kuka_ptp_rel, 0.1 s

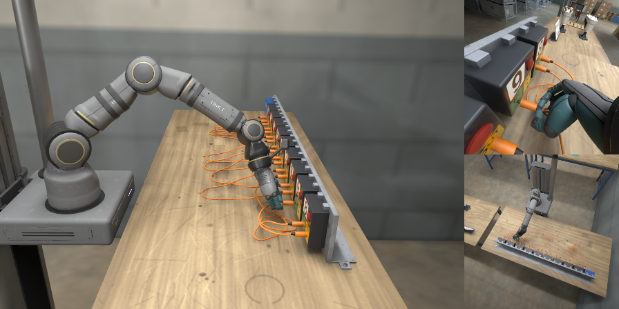R joints -29 46 -32 84 -12 41 127, 614 -17 897, 48 15 -87, -14 -96 -24, 0, tips 14 28 90, 17 44 92, 6 36 56. Torso joints 539. Base. Camera 440 -879 1422, 4 92 -40, 100 -3 3

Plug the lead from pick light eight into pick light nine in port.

PTP_REL {A1 0.09, A2 -0.05, A3 0.06, A4 0.21, A5 -0.15, A6 -0.96, A7 -0.39}
